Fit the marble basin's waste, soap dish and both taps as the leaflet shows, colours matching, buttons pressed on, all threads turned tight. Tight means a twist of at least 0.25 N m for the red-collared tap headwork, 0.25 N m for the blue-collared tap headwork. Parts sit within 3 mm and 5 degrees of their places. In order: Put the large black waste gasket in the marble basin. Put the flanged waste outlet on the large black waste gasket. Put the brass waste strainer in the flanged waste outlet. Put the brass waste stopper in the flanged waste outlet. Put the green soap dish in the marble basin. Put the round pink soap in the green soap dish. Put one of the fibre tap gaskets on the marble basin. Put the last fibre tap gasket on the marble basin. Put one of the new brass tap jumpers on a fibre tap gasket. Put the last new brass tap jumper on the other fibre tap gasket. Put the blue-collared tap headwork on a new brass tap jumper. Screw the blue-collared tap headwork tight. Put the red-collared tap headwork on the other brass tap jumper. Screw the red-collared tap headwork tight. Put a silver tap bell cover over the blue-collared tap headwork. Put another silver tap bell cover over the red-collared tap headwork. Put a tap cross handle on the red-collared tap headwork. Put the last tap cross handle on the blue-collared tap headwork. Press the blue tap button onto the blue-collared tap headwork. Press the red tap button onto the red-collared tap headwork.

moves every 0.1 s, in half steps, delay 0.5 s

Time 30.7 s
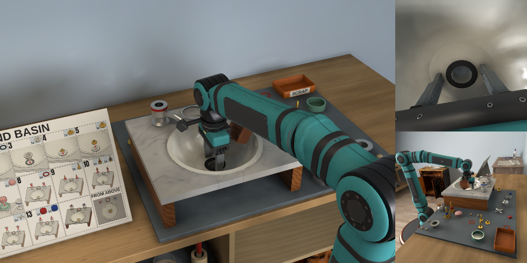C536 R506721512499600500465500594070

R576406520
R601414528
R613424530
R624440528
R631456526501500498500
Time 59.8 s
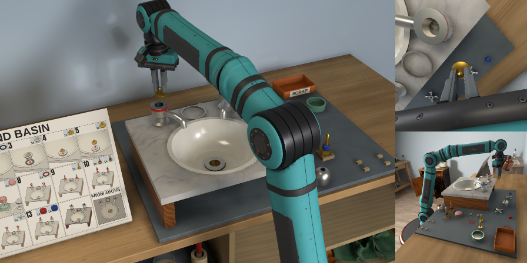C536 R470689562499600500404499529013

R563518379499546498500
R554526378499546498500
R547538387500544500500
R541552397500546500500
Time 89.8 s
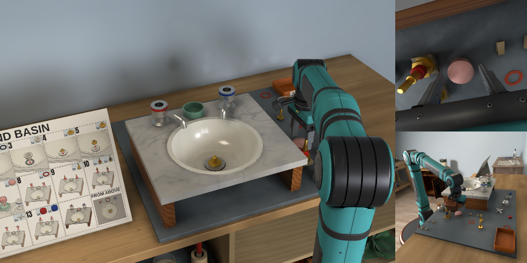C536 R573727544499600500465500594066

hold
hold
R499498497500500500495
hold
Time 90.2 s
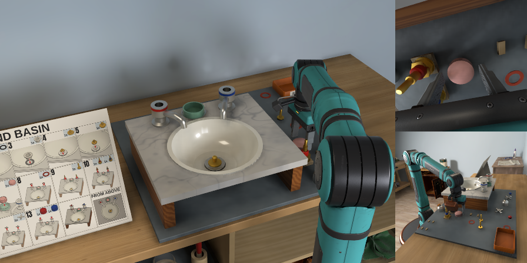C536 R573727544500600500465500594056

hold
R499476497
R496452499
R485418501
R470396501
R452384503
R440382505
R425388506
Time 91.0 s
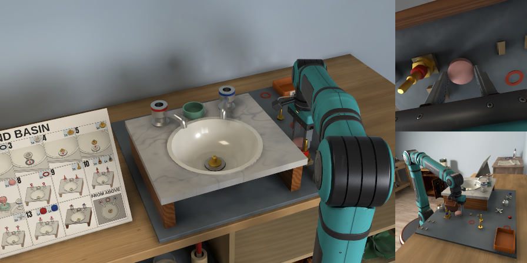C536 R573726544499600500465500594049

R416394507
R404406506500500500500
R395416507
R386428506
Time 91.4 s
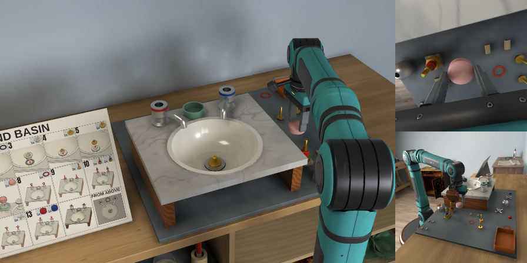C536 R567709545500600500465500594049

R382436507
R378446507
R375454508
R371468509
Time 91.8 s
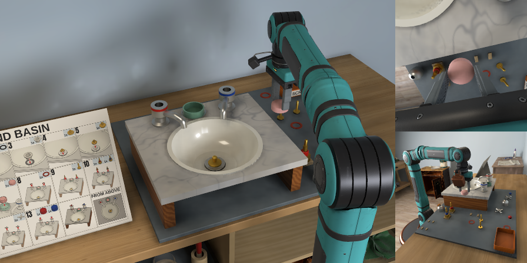C536 R553692546500600500465500594049

R368482510
R368500510
R372518511
R379538510
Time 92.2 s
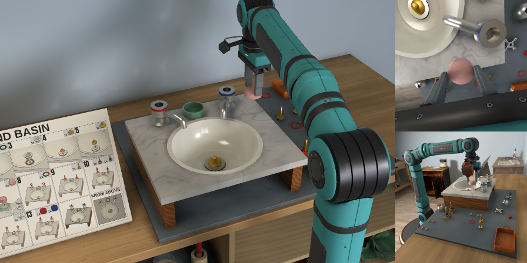C536 R533681548501600500465500594049

R391554510
R425564506
R458562503
R487542499
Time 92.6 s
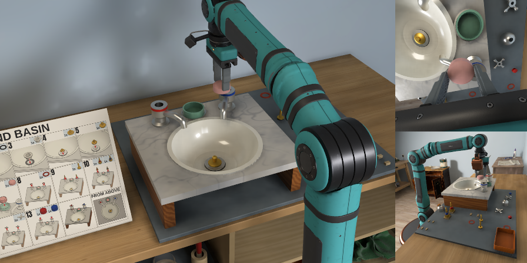C536 R507679550501600500465500594049

hold
hold
hold
hold
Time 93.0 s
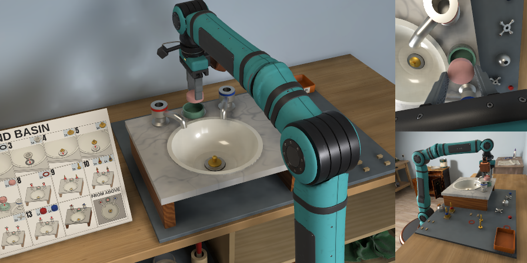C536 R493688552501600500465500594049

hold
R503498499
R504498500
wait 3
R501500498
R501502498
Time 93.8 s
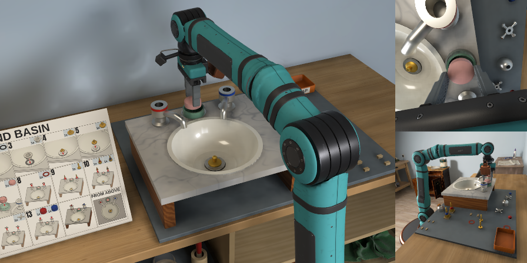C536 R492692552500600500465500594049

R501510498
R501516496
R503522497
R503522499
R503516499
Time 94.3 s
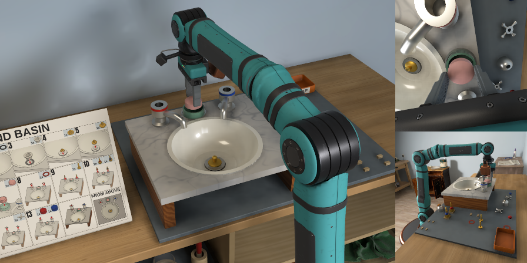C536 R492692552500600500465500594049

R501510498
hold
hold
hold
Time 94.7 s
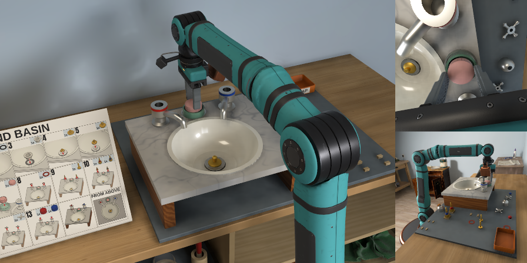C536 R492695552500600500465500594049

R503498499500500500510
hold
hold
hold
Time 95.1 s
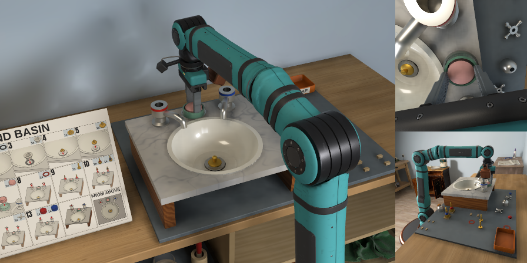C536 R492698552500600500465500594049

R501496498
hold
hold
hold
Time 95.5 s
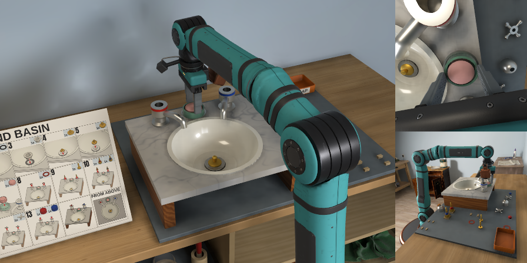C536 R492698552500600500465500594059

R508470501
R522444504500500500496
R557426513
R590430521
R619446530
R631462533
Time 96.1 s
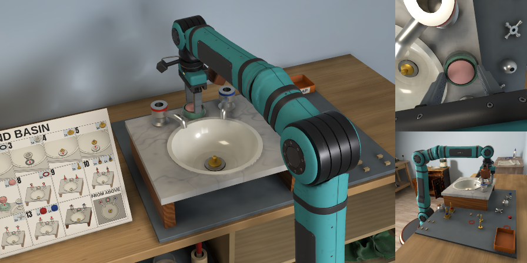C536 R492697552500600500465500594059

R637484535
R637502533
R635524532
R632542531
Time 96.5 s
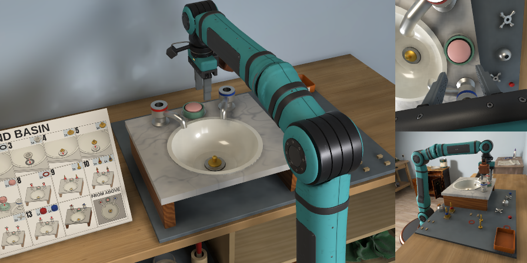C536 R505686555500600500465500594055

R625556530
R622566529
R617572530
R615578529
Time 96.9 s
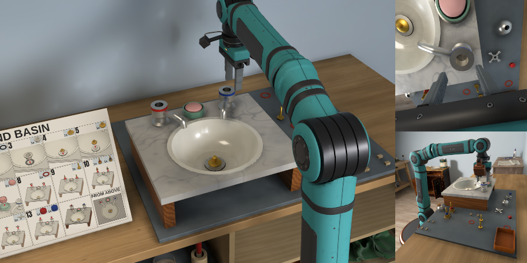C536 R525684560500600500465500593055

R611582529
R607588528
R597594526
R586596522
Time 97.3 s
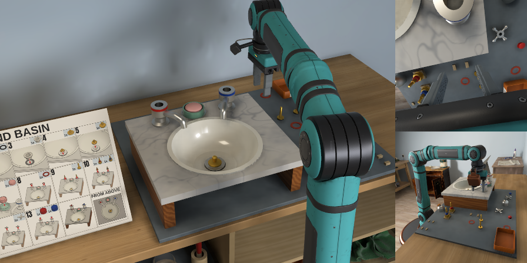C536 R549695567499600500465500593055

R559590514
R532576506
R510548502
hold
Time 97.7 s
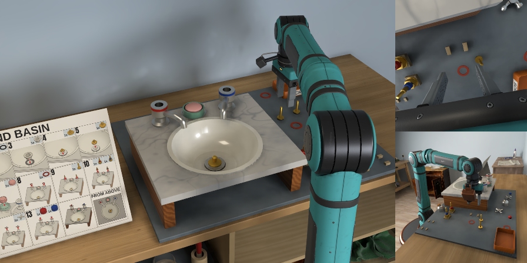C536 R565708571499600500465500594055

hold
hold
hold
hold
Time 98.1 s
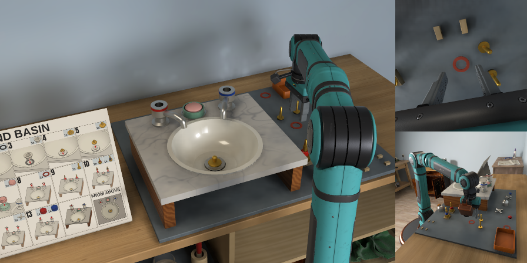C536 R575725574500600500465500594055

R497498497
R495496496
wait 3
R499510497
R499524497
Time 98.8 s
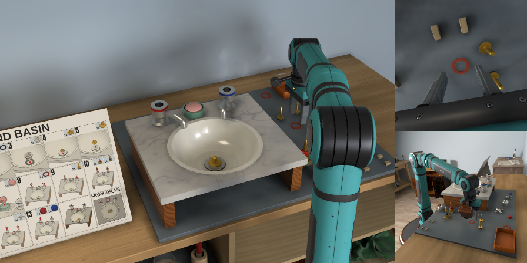C536 R575725574500600500465500594055

R499534497
R499534497
R499524497
R500514500
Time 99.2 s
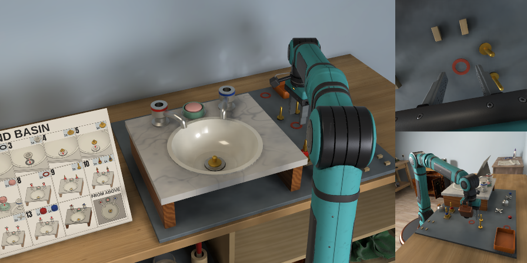C536 R574725574500600500465500594055

hold
R499500497
hold
R499498497500500500480
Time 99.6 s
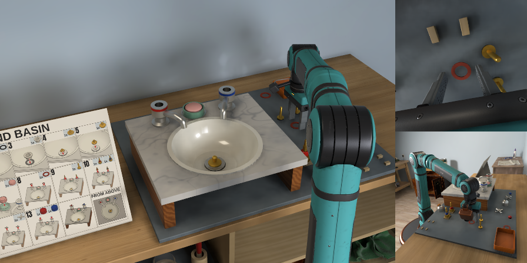C536 R574731574500600500465500594055

hold
hold
hold
hold
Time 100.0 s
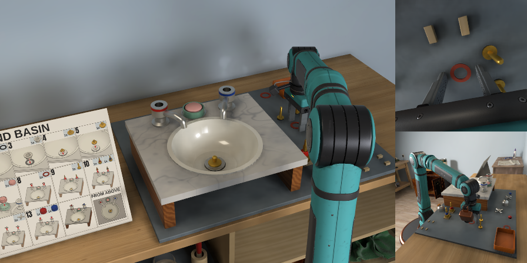C536 R574732574500600500465500594055

R499498497500500500495
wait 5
R500498496
hold
hold
R497478497500500500509
R491454496
R471424491
R451406488
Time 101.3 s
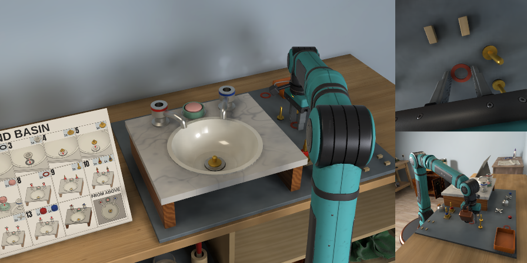C536 R575732574500600500465500594038

R432396483
R420394480
R414396478500500500509
R410398477
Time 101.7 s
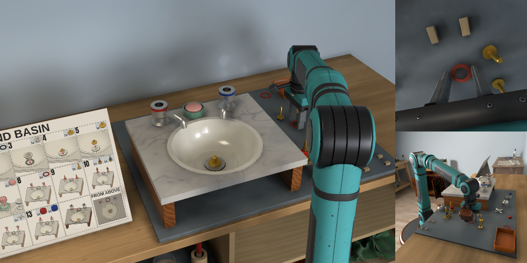C536 R574728573500600500465500594039

R410402477
R408406478
R405408475
R401412473
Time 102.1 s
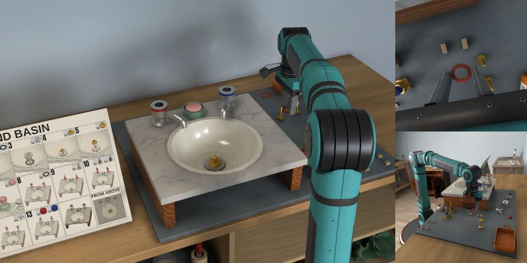C536 R563711571500600500465500594039

R396418469
R392430470
R392458470
R398490470
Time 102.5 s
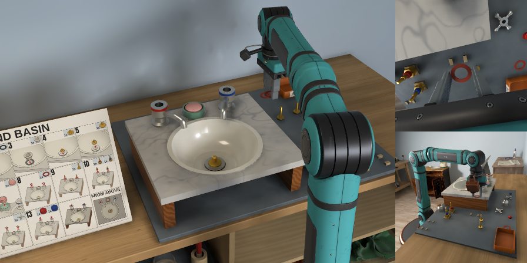C536 R547695567501600500465500594039

R425524478
R458542486
R485536494
R497520497
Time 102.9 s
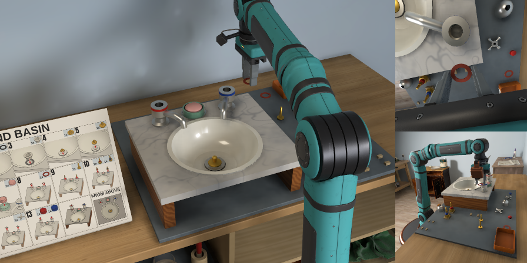C536 R532683563501600500465500594039

hold
hold
hold
hold
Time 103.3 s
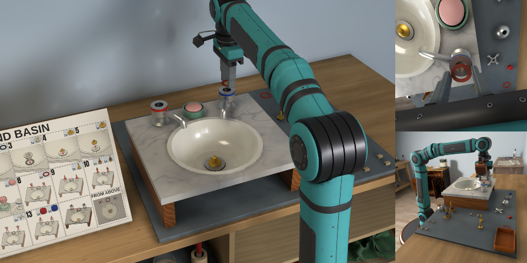C536 R517684560501600500465500594039

hold
R503498499
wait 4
R501500496
R501502496
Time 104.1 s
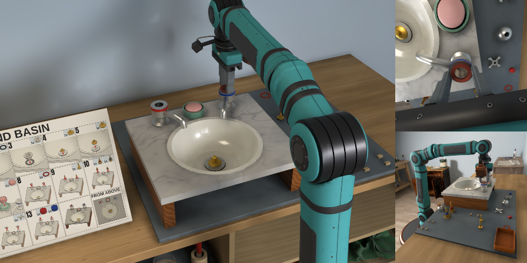C536 R517687559500600500465500594039

hold
R501502498
hold
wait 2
R501498498
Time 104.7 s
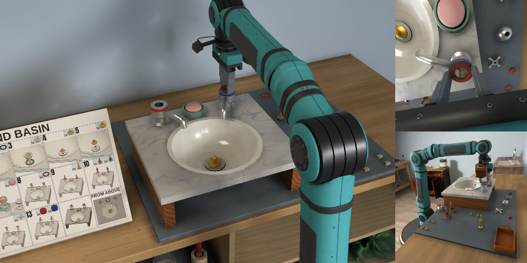C536 R517687559500600500465500594039

hold
hold
R501498498500500500510
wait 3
R505484504
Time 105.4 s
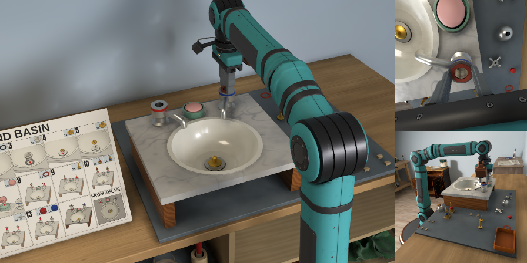C536 R517688559500600500465500594039

R512462513
R524452537500500500506
R544464566
R559492593
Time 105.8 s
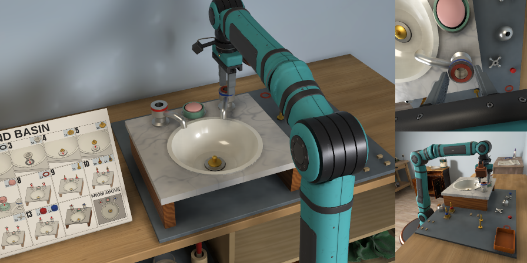C536 R517688559500600500465500594049

R567522606
R568542607
R567554607
R565558604502500501500
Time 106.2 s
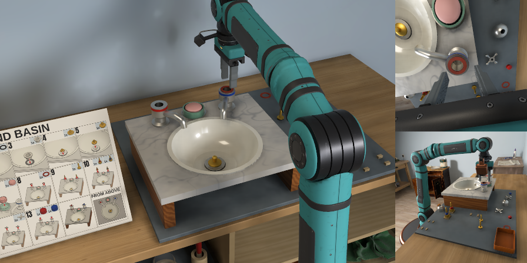C536 R519682563500600500465500594055

R564562603
R562566601
R561570600
R559574597
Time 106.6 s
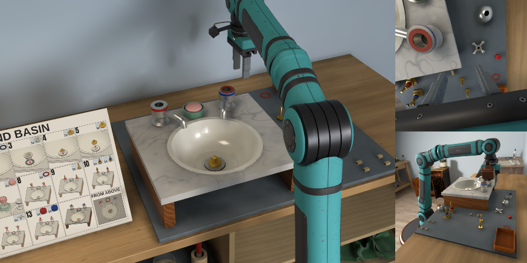C536 R530686581500600499464501593055

R558578595
R555582587
R549588580
R539588562
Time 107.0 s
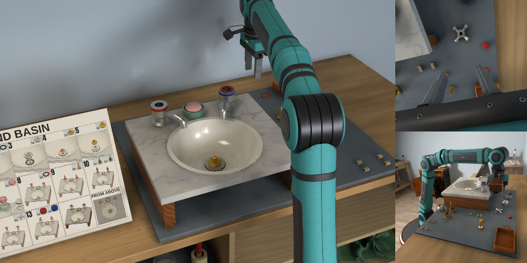C536 R541697599499600500465500594055

R523580536
R510558514
R502530501
hold
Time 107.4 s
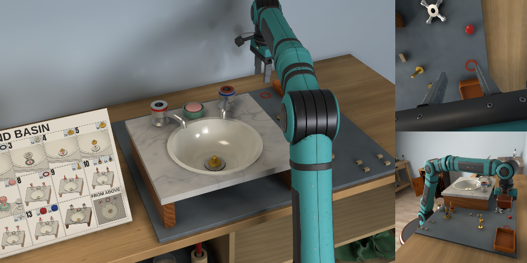C536 R551711615499600500465500594055

hold
hold
hold
hold
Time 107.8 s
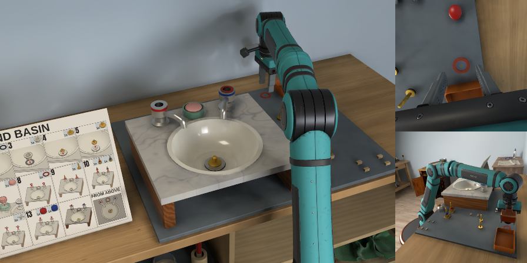C536 R555724622499600500465500593055

hold
R496496499
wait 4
R501510498501500498500
R501522498
R499532497
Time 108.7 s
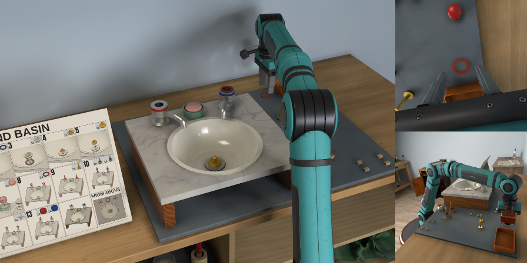C536 R555725622500600500465500594055

R499532497
R499524497
R499514497
R499506497
hold
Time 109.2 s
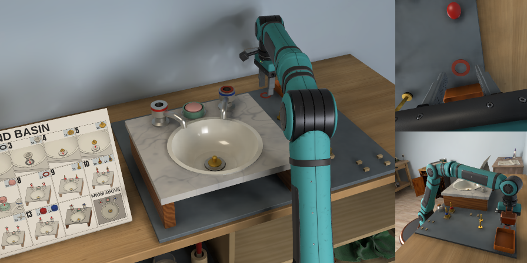C536 R555728622500600500465500594055

hold
R499498497500500500480
hold
hold
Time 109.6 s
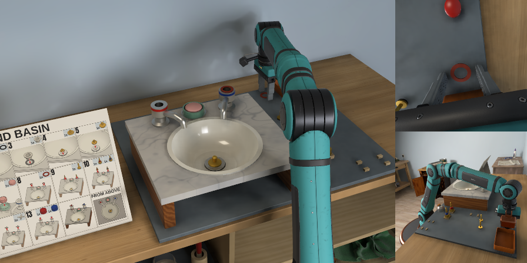C536 R555732622500600500465500594055

hold
hold
R501498498500500500496
hold
hold
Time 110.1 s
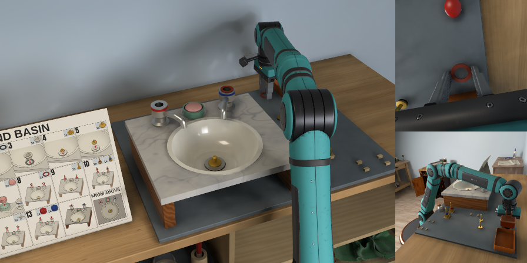C536 R555732622500600500465500594038

hold
R496476494500500500509
R489452489
R468424471
R448414450
R427412432
R416416421
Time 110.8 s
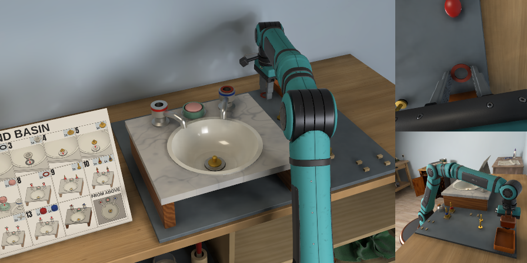C536 R555732622500600500465500594038

R412424417
R410430417
R408432414
R409434414
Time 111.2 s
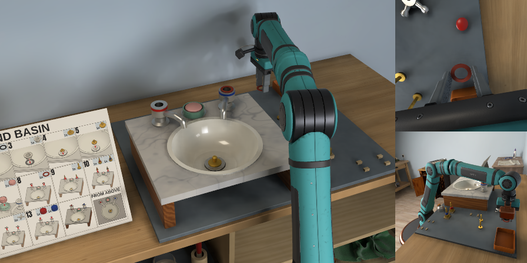C536 R550721617500600500465500594038

R407436411
R409436412
R409436412
R407440411
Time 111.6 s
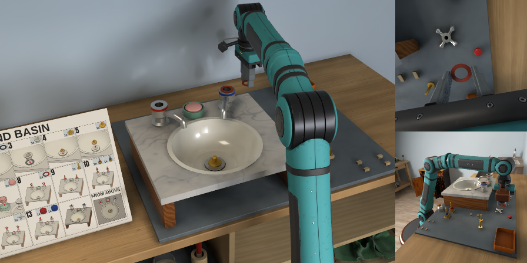C536 R535708603500600500465500594038

R405442411
R406444409
R406446409
R406450409
